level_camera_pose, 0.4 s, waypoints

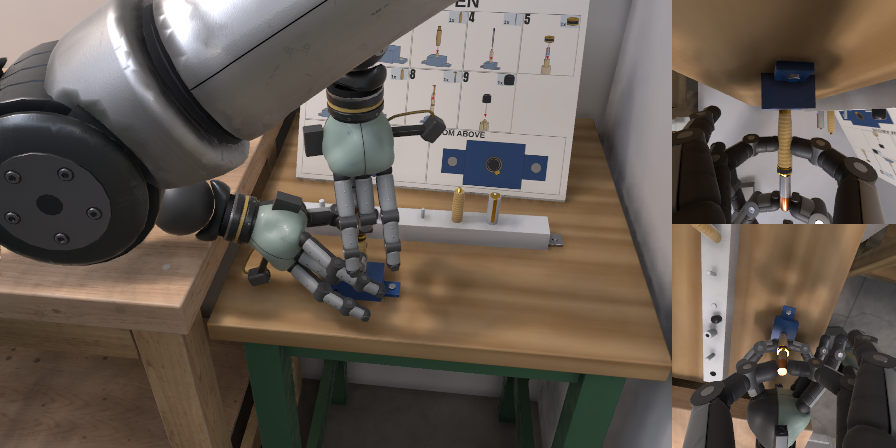R 10 469 617, 1 100 2, 16 1 -99, 6, tips 0 -15 129, 23 78 145, 0 10 131, -23 78 145. L 17 524 619, 93 37 0, 3 -9 100, 7, tips 0 14 128, 23 -77 145, 0 -11 130, -23 -77 145. Base. Camera 1405, -2 61 79, 100 4 0
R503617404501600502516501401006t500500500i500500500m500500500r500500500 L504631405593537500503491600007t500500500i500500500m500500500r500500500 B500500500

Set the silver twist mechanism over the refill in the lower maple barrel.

R503617404502600501538501408010t500499500i500502500m500502500 L504631405593537501503491600000t500485491m500529473
